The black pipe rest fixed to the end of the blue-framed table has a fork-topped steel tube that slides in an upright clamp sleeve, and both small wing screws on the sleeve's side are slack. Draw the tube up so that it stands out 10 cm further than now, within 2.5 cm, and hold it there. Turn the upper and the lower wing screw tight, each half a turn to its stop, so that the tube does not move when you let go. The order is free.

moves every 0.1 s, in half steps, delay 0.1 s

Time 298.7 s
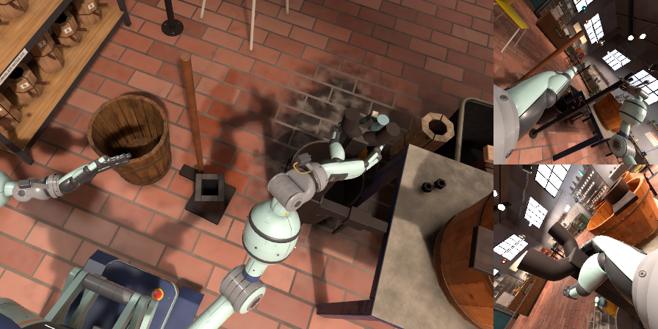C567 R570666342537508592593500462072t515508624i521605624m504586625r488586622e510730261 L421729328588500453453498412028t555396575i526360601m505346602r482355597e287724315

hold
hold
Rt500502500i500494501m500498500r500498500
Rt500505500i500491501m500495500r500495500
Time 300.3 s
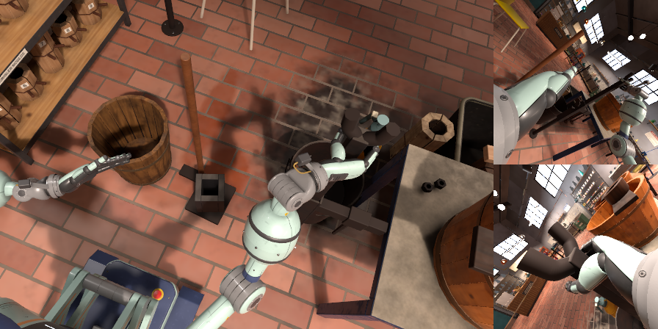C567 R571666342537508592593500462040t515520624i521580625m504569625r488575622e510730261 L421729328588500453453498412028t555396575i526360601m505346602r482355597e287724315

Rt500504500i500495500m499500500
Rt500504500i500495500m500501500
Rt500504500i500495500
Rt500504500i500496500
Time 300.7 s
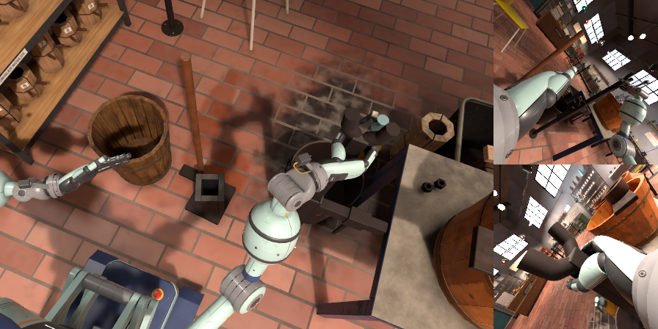C567 R571666342537508592593500462032t516524624i521574625m504569625r488575622e510730261 L421729328588500453453498412028t555396575i526360601m505346602r482355597e287724315

Rt499504500i500496500
Rt499504500i500496500
Rt500501500i500496500
Ri501500500r500499500
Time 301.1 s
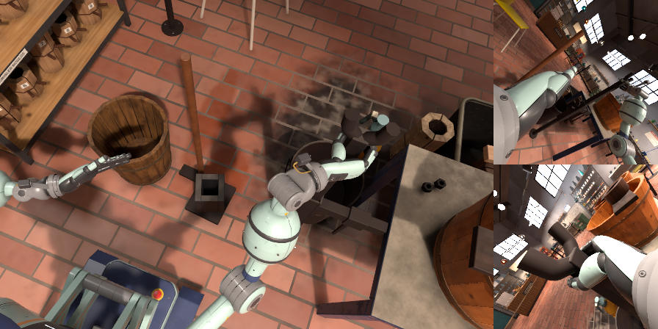C567 R570666342537508592593500462027t515528625i521570625m504569625r488575622e510730261 L421729328588500453453498412028t555396575i526360601m505346602r482355597e287724315

Rt501514496i500493499m500496499r500497499
Rt503528490i500486496m500492497r500495499
Rt504536484i499480493m500489496r500494499
Ri499481493r500494499
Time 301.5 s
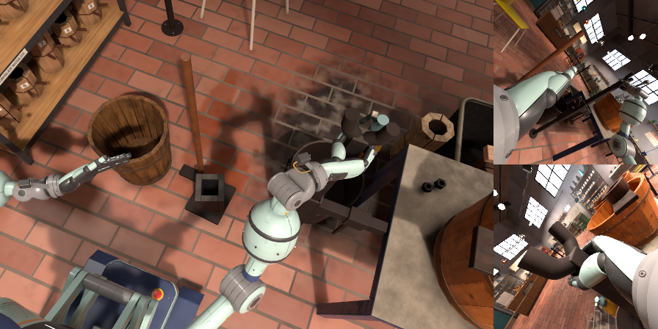C567 R570666342537508592593500463019t516533623i521568625m504566624r487574622e510730261 L421729328588500453453498412028t555396575i526360601m505346602r482355597e287724315

Ri499481494m500492498r501493498 L500496496
R501492487t502528487m500494498r501493498
hold
R498490486r500494499
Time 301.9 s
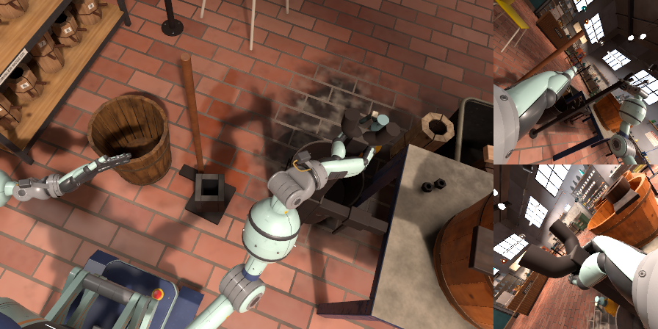C567 R570666343537509592593500463014t516535623i521565624m504562623r488571621e510729261 L421729328588500453453498412028t555396575i526360601m505346602r482355597e287724315

R498488486
R498486486
R498484486
R498482486
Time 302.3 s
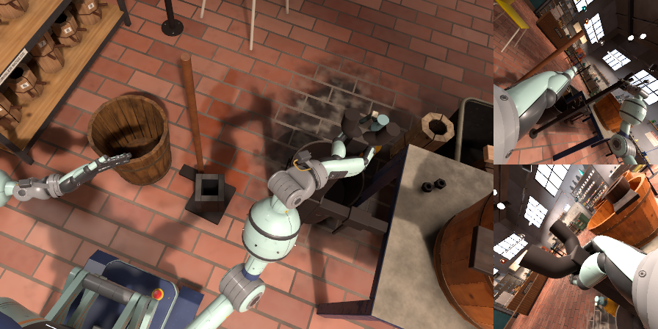C567 R570666343537509592593500463014t515535622i521565624m504562623r487571621e509729261 L422729328588500453453498412028t555396575i526360601m505346602r482355597e287723315

R498482486
R497480484m500497499r501494499
R497480484
hold
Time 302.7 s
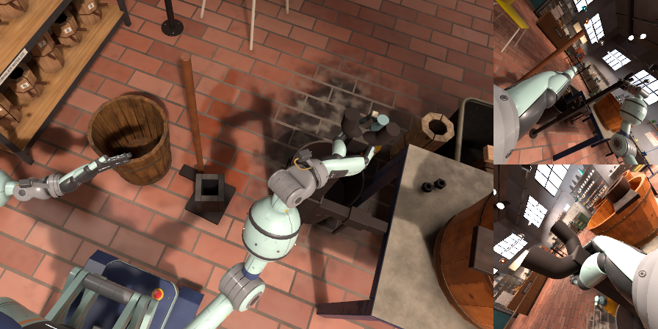C567 R571665343537509592593501463012t513536622i521565624m504561623r488569621e509728262 L422729328588500453453498412028t555396575i526360601m505346602r482355597e287723315

hold
R497474482t506528487r500494498
R497468482
R497462482
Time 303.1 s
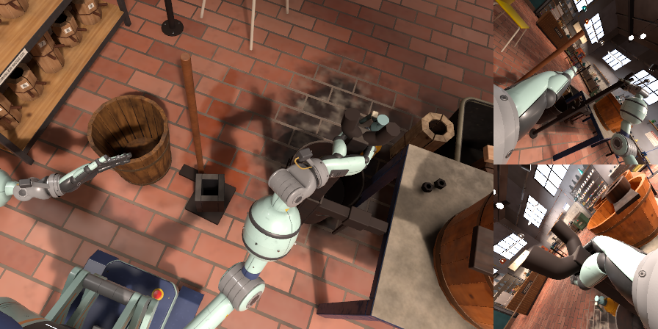C567 R571665344537509592593501463011t513536622i521564624m504561623r488568621e509727262 L422729328588500453453498412028t555396575i526360601m505346602r482355597e287723315

R496458480t506528487i500485496m501497499r500497500
hold
hold
R493462479i500486495r500496499
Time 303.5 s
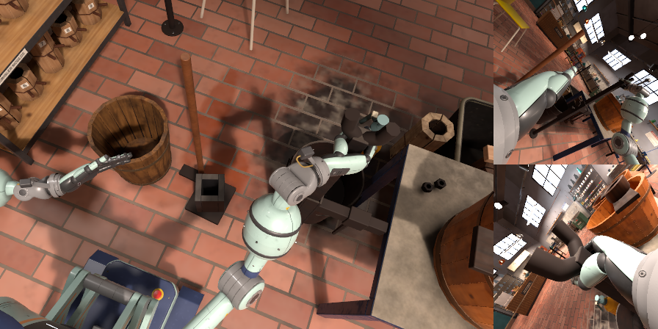C567 R571664344538509592593502462010t511536622i520563624m505559622r488567621e508726262 L422729328588500453453498412028t555396575i526360601m505346602r482355597e287723315

hold
R493462479
R493458479
R493456479
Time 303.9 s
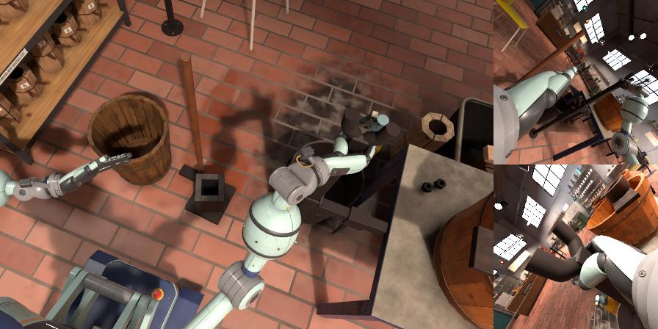C567 R571664344538509592592502462009t511536622i519562623m505559622r487566621e508726262 L422729328588500453453498412028t555396575i526360601m505346602r482355597e287723315

R492452477
R492448477
hold
hold
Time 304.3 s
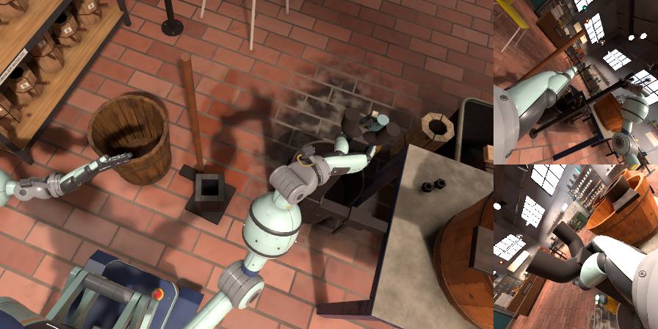C567 R571663344538509592592503462009t510536622i518562622m505558622r487565621e508725263 L422729328588500453453498412028t555396575i526360601m505346602r482355597e287723315

hold
R491448478
R491446478
hold
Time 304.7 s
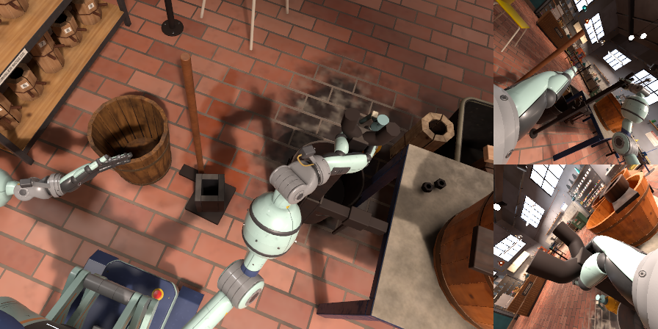C567 R572663344538508592592504462009t510536622i518561622m505558622r487564620e508725263 L422729328588500453453498412028t555396575i526360601m505346602r482355597e287723315

hold
R491446480
R493444483
R495444487
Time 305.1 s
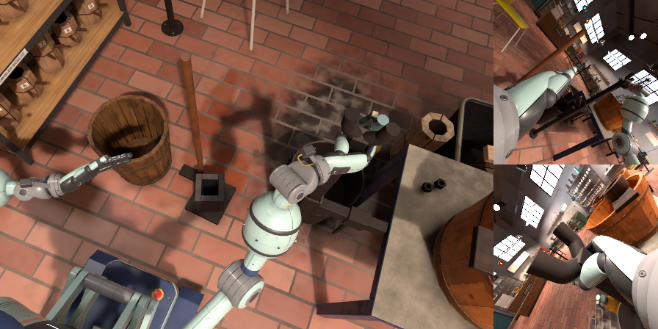C567 R572663344538508592592504461008t509536622i518561622m505558622r487564620e508725263 L422729328588500453453498412028t555396575i526360601m505346602r482355597e287723315

R495444489
hold
hold
R493446488r500498500
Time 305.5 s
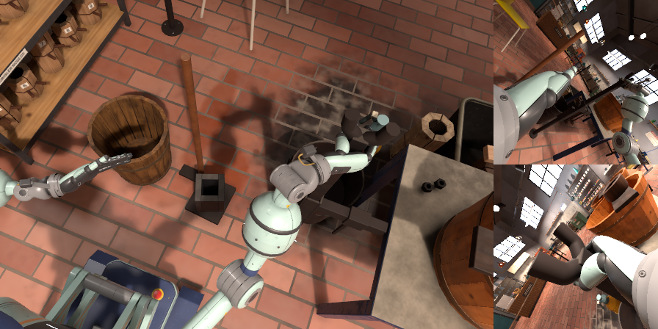C567 R572663344539507592592505461008t509536621i518561622m505557622r488563620e507724263 L422729328588500453453498412028t555396575i526360601m505346602r482355597e287723315

hold
hold
R493442488
R493440488r500497500
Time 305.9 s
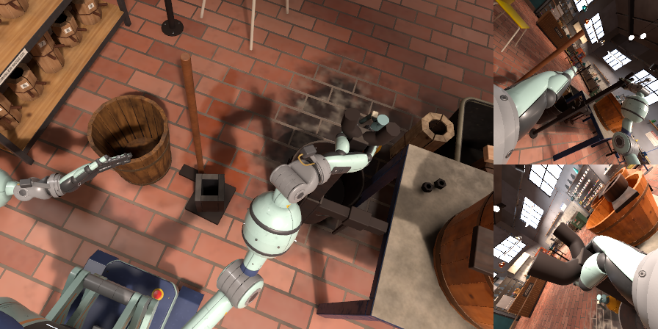C567 R572663344538507592592505461008t508536621i518560622m505557622r487563620e507724263 L422729328588500453453498412028t555396575i526360601m505346602r482355597e287723315

R493438488
hold
Rr501497499
hold
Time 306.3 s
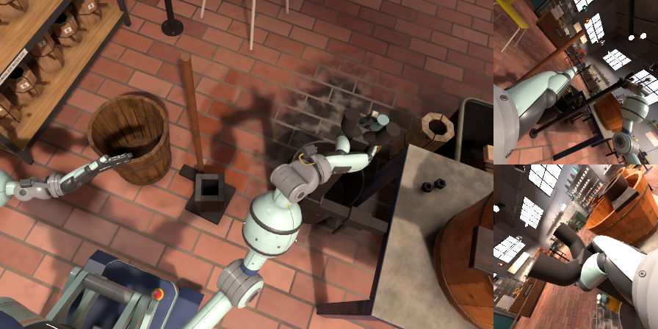C567 R572662344538507592592506461009t507535621i518560621m505557622r487562621e507724263 L422729328588500453453498412028t555396575i526360601m505346602r482355597e287723315

R491442489t508523492i501492498r500498500
R490452487t503508498i501497500r499500500
R489462485t500499500i501500500r499501500
R490472482i501500500m500501500r500501500
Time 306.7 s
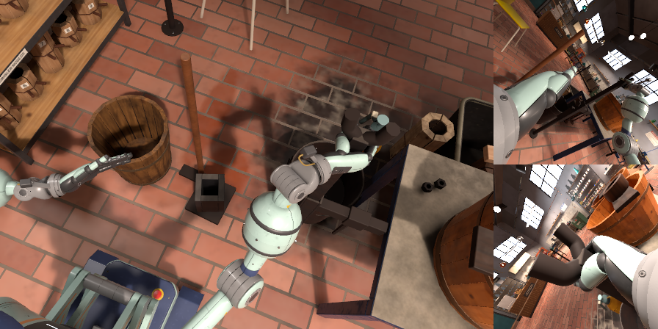C567 R572662344538506592592505461011t506534622i517561622m504558622r487562621e508724263 L422729328588500453453498412028t555396575i526360601m505346602r482355597e287723315

R488482481t501501500i501500500m500501500
R487492484t502503499i501500500m500501500r500502500
R487498486t502502499i500501500m500502500r500504500
R488502488t504495500i501508501m500509501r500509500
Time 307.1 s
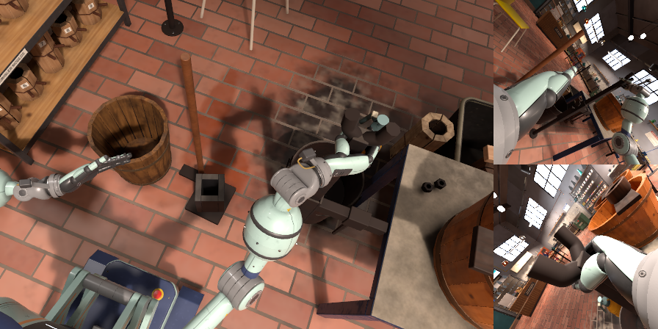C567 R572662343537507593593502463019t507529622i517565622m504560622r487565621e508726262 L422729328588500453453498412028t555396575i526360601m505346602r482355597e287723315

R491504489t506489501i502516503m500514502r501511500
R493508490t508482501i503522502m500518502r501516499
R496514491t505484501i505525501m500521501r501517499
R496516491t502487501m500515501r500515499
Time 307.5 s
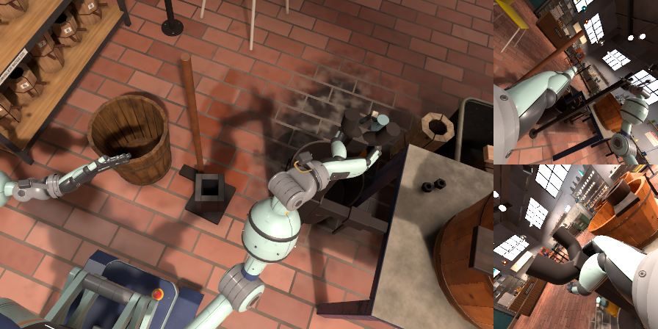C567 R570663341537508592593500463050t514516623i519584625m504577625r488580621e509728262 L421729328588500453453498412028t555396575i526360601m505346602r482355597e287724315

R493512483t500489501i501509500m500511500r500510500
R485506465t500490501i499504501m500508501r499507501e510522487
R477504447i499501501m500506500
R473504431i500499500
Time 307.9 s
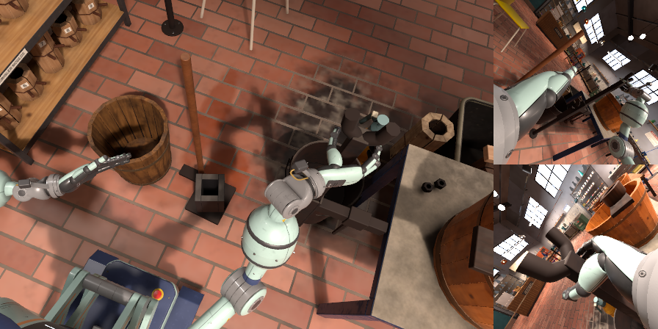C567 R568666336538508592593500462079t515501624i521599625m504592625r488594622e511732260 L421729328588500453453498412028t555396575i526360601m505346602r482355597e287724315

R468504425
R470502428i500498500
R474500439497500499500i500498500e512524477
R475494463495500493500e509510485
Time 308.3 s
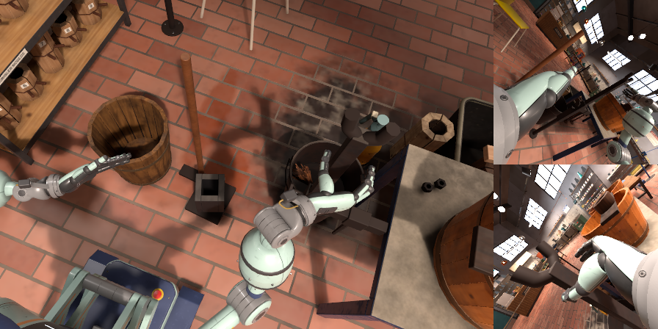C567 R563667322538508592593500462081t515499625i521596625m504595625r487595622e514739254 L421729328588500453453498412028t555396575i526360601m505346602r482355597e287724315

R472488486490500487500
R463482500484498478500
R455480502478500473500
R453482502477500471500
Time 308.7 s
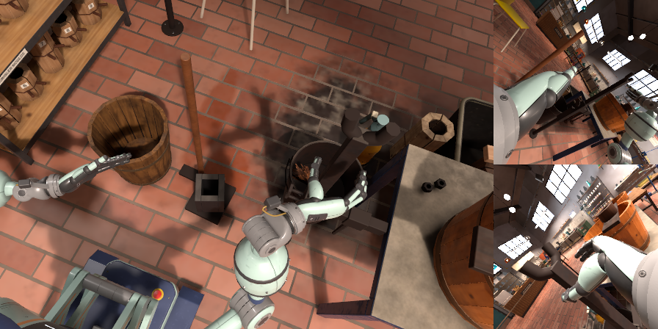C567 R556665319539512592592486463080t515499625i521595625m504595625r487595622e516740251 L421729328588500453453498412028t555396575i526360601m505346602r482355597e287724315

R452486505475500472500
R454494509475500472500
R457498512473500472500e504498494
R458504513473500472500e504498494
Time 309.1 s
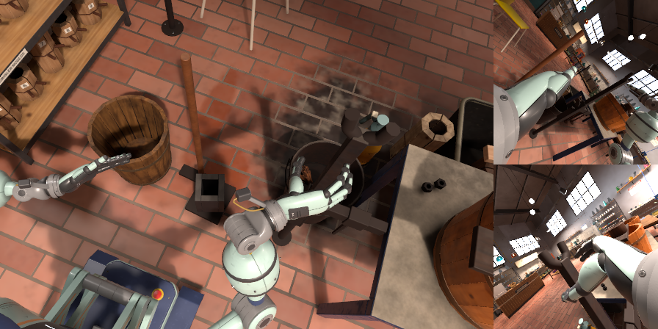C567 R547664321543519588586461467080t515499625i521595625m504595625r487595622e517738250 L421729328588500453453498412028t555396575i526360601m505346602r482355597e287724315

R461508515472502475500e500498500
R462514518472502475500e500500500
R465516519470502476500
R469522520470502476500
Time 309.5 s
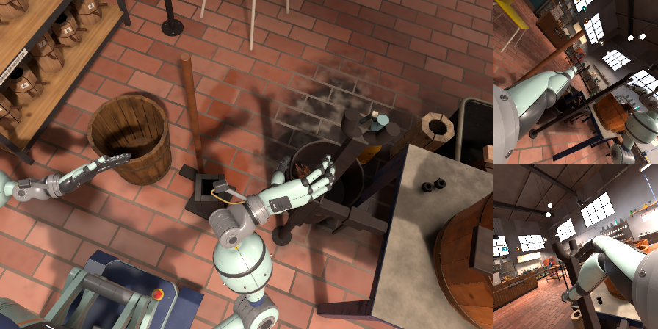C567 R539667325549528583576439475080t515499625i521595625m504595625r487595622e519737248 L421729328588500453453498412028t555396575i526360601m505346602r482355597e287723315

R470524521469502478500
R473530524469502478500
R478532525467504479500
R480538526467504479500
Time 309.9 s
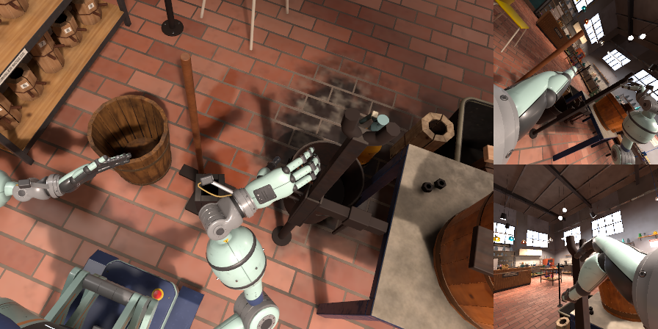C567 R533673329557536574564424489080t515499625i521595625m504595625r487595622e519737248 L421729328588500453453498412028t555396575i526360601m505346602r482355597e287724315

R482540525468504481500
R485544526466504482500
R487546525466504482500
R489548526467504484500e496504506
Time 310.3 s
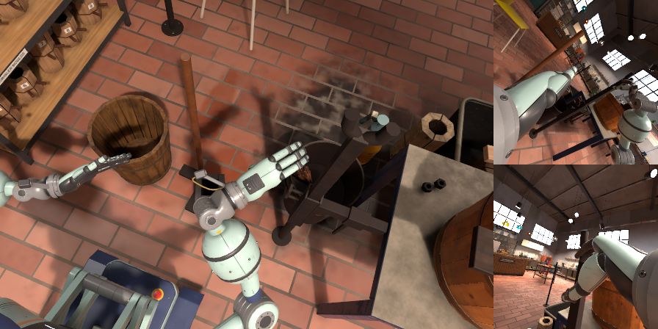C567 R531682335565544562552415506080t515499625i521595625m504595625r487595622e519737248 L421729328588500453453498412028t555396575i526360601m505346602r482355597e287723315

R491550525467504484500e496502506
R495550524465506484500
R498554525465506484500
R498556525465506484500
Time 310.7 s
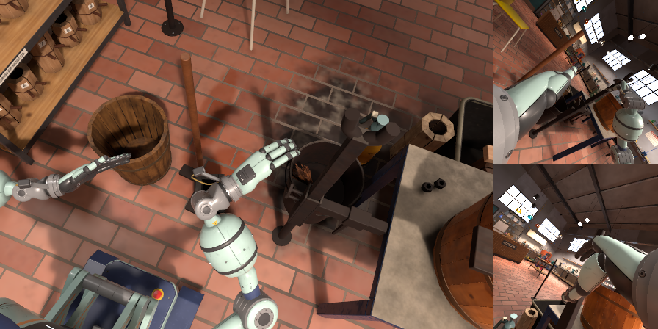C567 R530693340573549547542413525080t515499625i521595625m504595625r487595622e518737249 L421729328588500453453498412028t555396575i526360601m505346602r482355597e287723315

R499558524466506486500
R500560522466506486500
R504562520466506486500
R506562519466508486500e487510516
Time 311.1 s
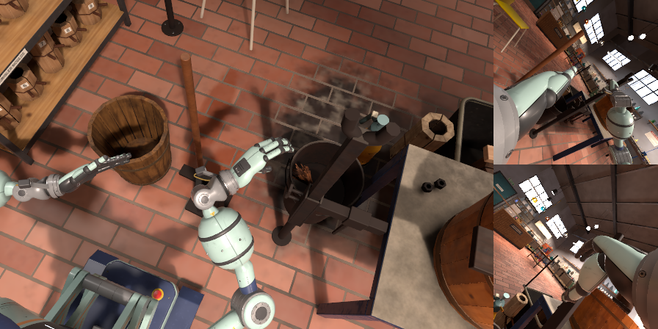C567 R530706345581550531534417545080t515499625i521595625m504595625r487595622e517739251 L421729328588500453453498412028t555396575i526360601m505346602r482355597e287723315

R505562517466508486500e487508516
R506562515464508487500e487508516
R510564513464508487500e484512520
R510564513464508487500e484516518
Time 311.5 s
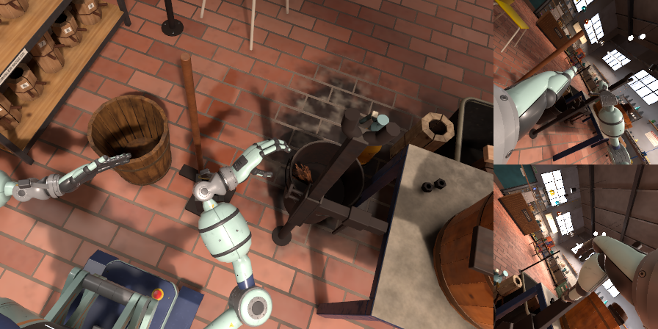C567 R532720348587547514529428563080t515499625i521595625m504595625r487595622e515740252 L421729328588500453453498412028t555396575i526360601m505346602r482355597e287723315

R511566511465506489500e483516520
R512566508465508489500e483512520
R513564505466508486500
R512562503466508486500
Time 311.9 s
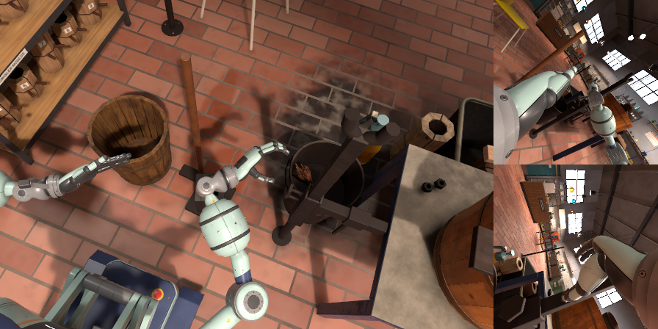C567 R535733350592540497527443578080t515499625i521595625m504595625r487595622e513743255 L421729328588500453453498412028t555396575i526360601m505346602r482355597e287724315

R513564501465508489500
R514564498465510489500
R514564498466510486500
R517560495466510486500
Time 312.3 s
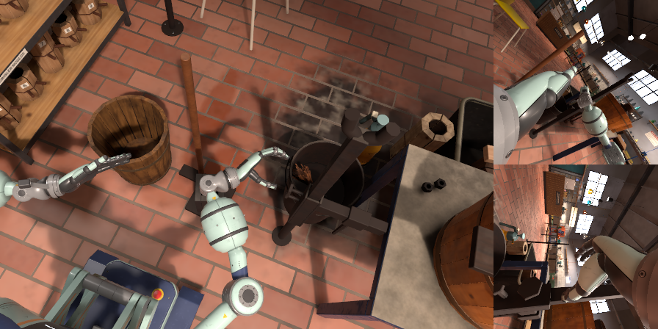C567 R538746351594528482528461588080t515499625i521595625m504595625r487595622e511746257 L421729328588500453453498412028t555396575i526360601m505346602r482355597e287723315

R517560493465510489500
R517558489465510489500
R517556489467510488500e474514522
R514550487469508487500
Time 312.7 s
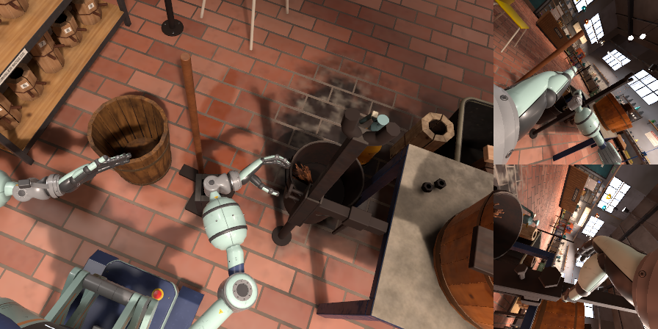C567 R542759349594512469533481593080t515499625i521595625m504595625r487595622e508749260 L421729328588500453453498412028t555396575i526360601m505346602r482355597e287723315

R514540487473508488500
R511532489479506492500
R507520491487504495500
R501508493493502499500
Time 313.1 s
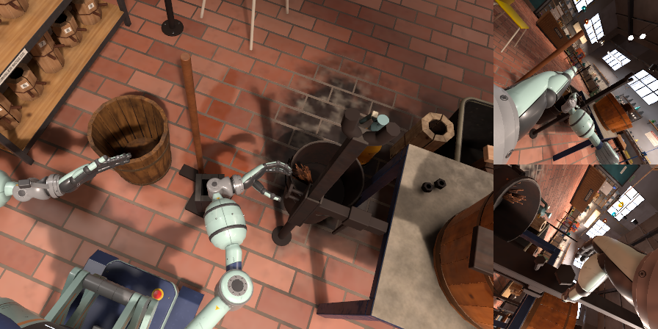C567 R545767348593499463537495593080t515499625i521595625m504595625r487595622e505751261 L421729328588500453453498412028t555396575i526360601m505346602r482355597e287723315

R500502496
hold
hold
hold
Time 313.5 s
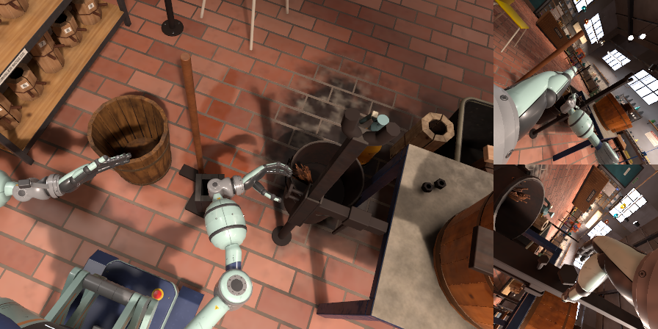C567 R545768347593498463537497593080t515499625i521595625m504595625r487595622e505752262 L421729328588500453453498412028t555396575i526360601m505346602r482355597e287723315

Rt500499500i499501500m500494499r500498500
Rt500495500i497505500m500474492r500482497
Rt500491499i495509499m501458474r501455480
Rt500490498i495509498m502459458r503449456
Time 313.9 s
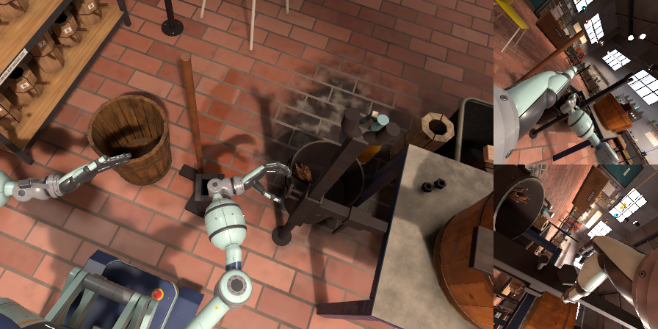C567 R545768347593498463537496593077t515496625i519598625m504578621r487584621e505752262 L421729328588500453453498412028t555396575i526360601m505346602r482355597e287724315

Rm502475459r503466450
Rr502488468
hold
Rm500499497r500500495
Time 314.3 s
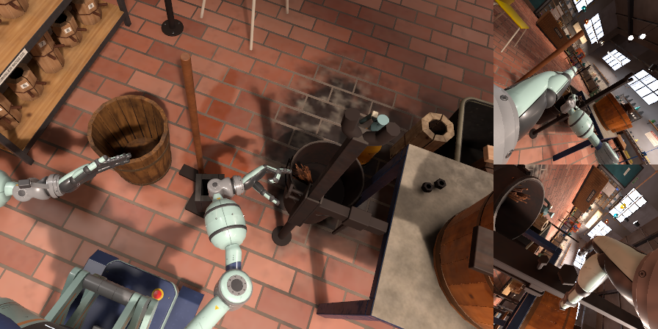C567 R545768347593498463537496593072t515488623i515605623m506544576r490540571e505752262 L421729328588500453453498412028t555396575i526360601m505346602r482355597e287724315

hold
hold
hold
hold
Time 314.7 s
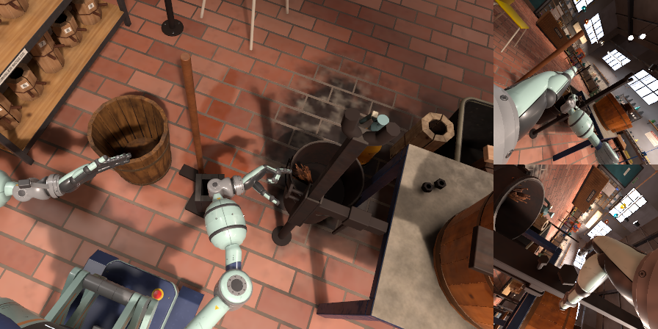C567 R545768347593498463537496593071t515488623i515605623m506543575r490540567e505752262 L421729328588500453453498412028t555396575i526360601m505346602r482355597e287724315

hold
hold
hold
hold
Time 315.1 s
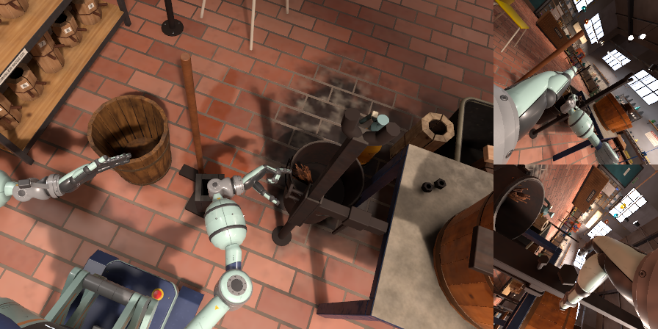C567 R545768347593498463537496593071t515488623i515605623m506543575r490540567e505752262 L421729328588500453453498412028t555396575i526360601m505346602r482355597e287724315

hold
hold
hold
hold
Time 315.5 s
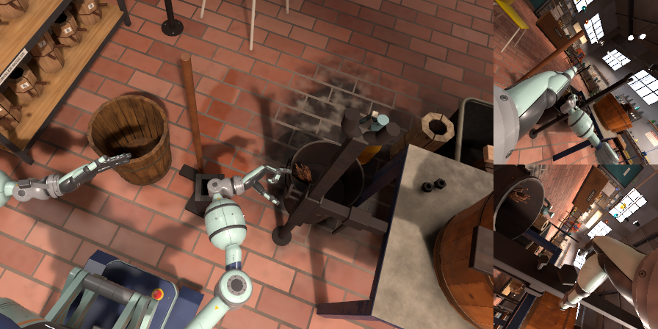C567 R545768347593498463537496593071t515488623i515605623m506543575r490540567e505752262 L421729328588500453453498412028t555396575i526360601m505346602r482355597e287724315

hold
hold
hold
hold
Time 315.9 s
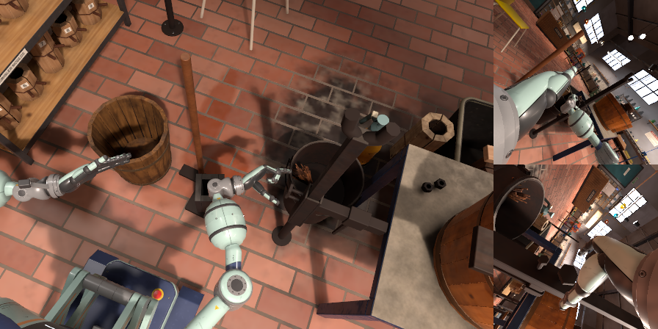C567 R545768347593498463537496593071t515488623i515605623m506543575r490540567e505752262 L421729328588500453453498412028t555396575i526360601m505346602r482355597e287724315

hold
hold
R506498493t500509502i500490502
R513498490t500513502i500486502
